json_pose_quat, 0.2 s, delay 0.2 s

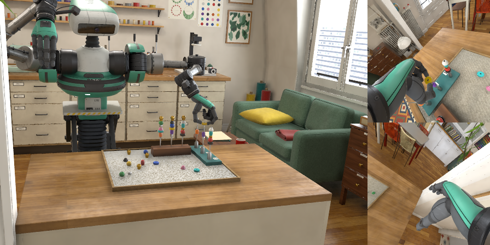R 575 -176 424, 0 0 -100, 100 0 0, 96, tips 15 -12 123, 21 106 124, 4 106 125, -13 107 122, -28 104 102. L 467 431 153, 16 -7 -98, -40 -92 0, 10, tips 17 -29 106, 18 -63 108, 6 -44 68, -10 -42 60, -22 -40 55. Base. Camera 1923 -144 563, -92 30 -25, 30 95 5
{"right": {"position": [0.575, -0.176, 0.424], "rotation": [0.001, 0.708, 0.706, -0.001], "gripper": 0.096, "thumb": [0.015, -0.012, 0.123], "index": [0.021, 0.106, 0.124], "middle": [0.004, 0.106, 0.125], "ring": [-0.013, 0.107, 0.122], "little": [-0.028, 0.104, 0.102]}, "left": {"position": [0.467, 0.431, 0.153], "rotation": [0.019, 0.975, -0.202, 0.087], "gripper": 0.010, "thumb": [0.017, -0.029, 0.106], "index": [0.018, -0.063, 0.108], "middle": [0.006, -0.044, 0.068], "ring": [-0.010, -0.042, 0.060], "little": [-0.022, -0.040, 0.055]}, "base": [0.000, 0.000, 0.000]}

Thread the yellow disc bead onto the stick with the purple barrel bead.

{"right": {"rotation": [-0.001, 0.708, 0.707, -0.002]}, "left": {"position": [0.467, 0.430, 0.126], "gripper": 0.007, "thumb": [0.017, -0.030, 0.106], "index": [0.018, -0.061, 0.107], "ring": [-0.010, -0.042, 0.059], "little": [-0.021, -0.040, 0.054]}}
